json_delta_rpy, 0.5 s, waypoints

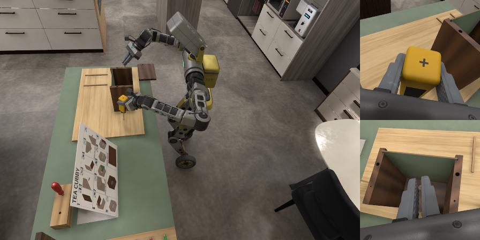R 494 59 1180, 62 33 -71, 47 -88 1, 6. L 482 323 1112, 72 -51 -47, -57 -82 0, 42. Base. Camera 289 1198 2019, -11 -63 -77, -99 5 11

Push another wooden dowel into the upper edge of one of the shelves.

{"right": {"position": {"x": 25.0, "y": 123.6, "z": -9.6}, "rotation": {"roll": 0.8, "pitch": -0.3, "yaw": 4.7}, "grip": 0.00}, "left": {"position": {"x": -0.2, "y": -0.1, "z": 0.9}, "rotation": {"roll": -0.1, "pitch": -0.1, "yaw": 0.0}, "grip": 0.29}, "base": {"forward": 0.3, "left": 0.1, "turn_left": 0.0}}
